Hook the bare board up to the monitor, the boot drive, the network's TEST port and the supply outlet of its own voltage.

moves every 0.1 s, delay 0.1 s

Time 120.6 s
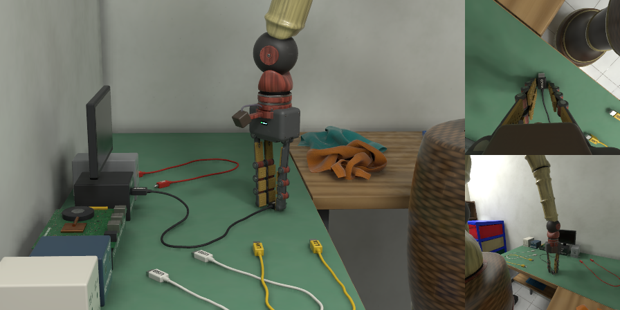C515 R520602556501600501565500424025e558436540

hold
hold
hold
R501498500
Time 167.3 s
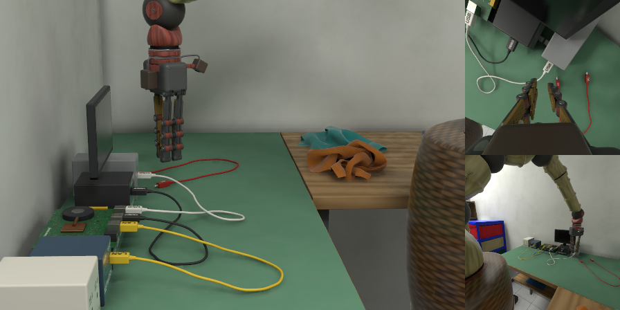C515 R466584580500600499439501580025e541447549

R498515523502495500500
R498511510501498501500
R500505503
hold
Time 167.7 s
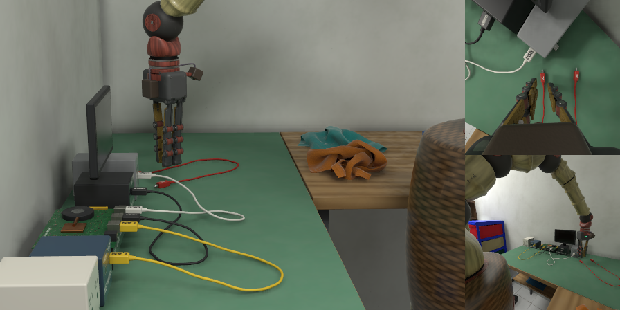C515 R465591592501600499433501574025e539454556

R501498500
R501499500
hold
hold
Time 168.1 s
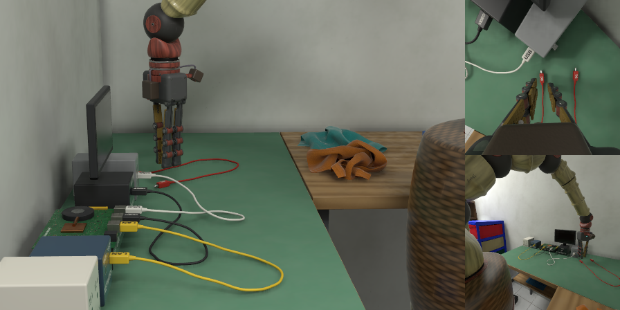C515 R465591592500600500433500574025e539455556

R502505500500499500500
R502512500
R502518500
R501519500
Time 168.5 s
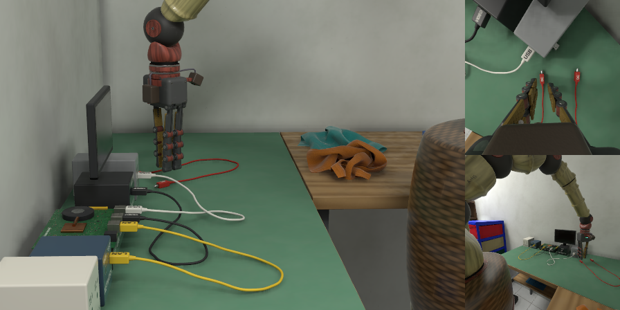C515 R465594592500600500432500574025e538456556

R502516500
R502510500
R501504500
R501500500
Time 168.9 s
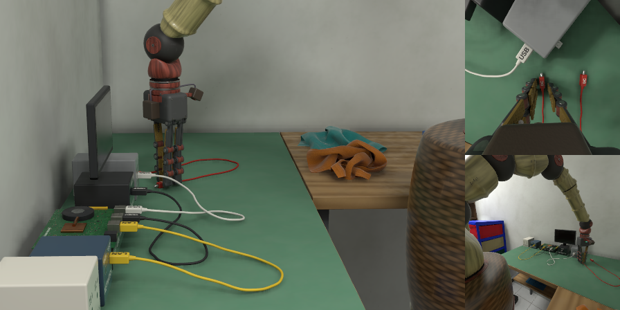C515 R465602592500600500432500574025e535461557

hold
hold
R501498500500500500475
hold
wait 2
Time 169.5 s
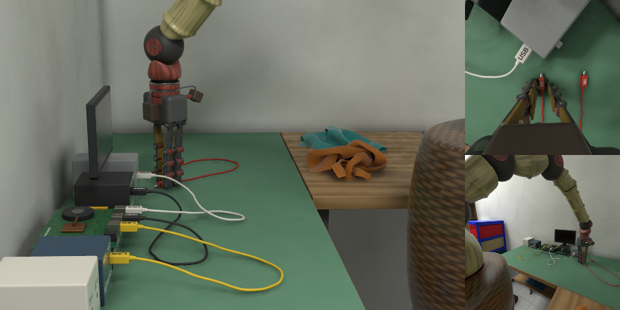C515 R465602592500600500432500574025e535461557

R502498500
hold
hold
hold
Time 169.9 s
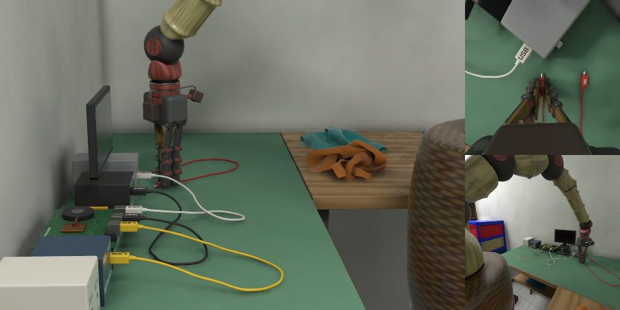C515 R465602592500600500432500574011e535461557

hold
hold
R502493500
R504483499
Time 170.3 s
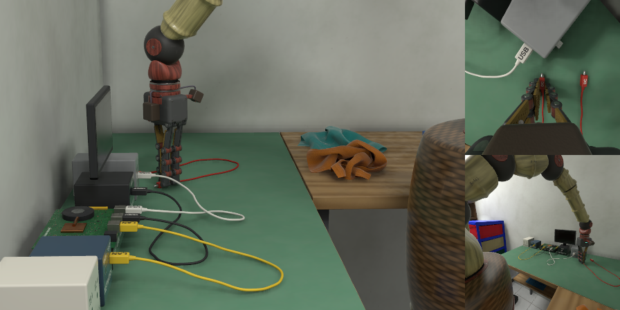C515 R465602592500600500432500574011e535461557

R507470496500502500500
R509461492500504500500
R510461485500505500500
R509468476500506500500
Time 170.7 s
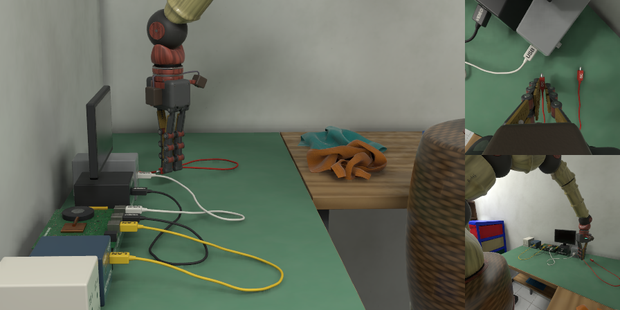C515 R467592590500600500435500576010e540453555

R508480464500507499500
R507490451499509499500
R508497443499511499500
R508498440499512500500
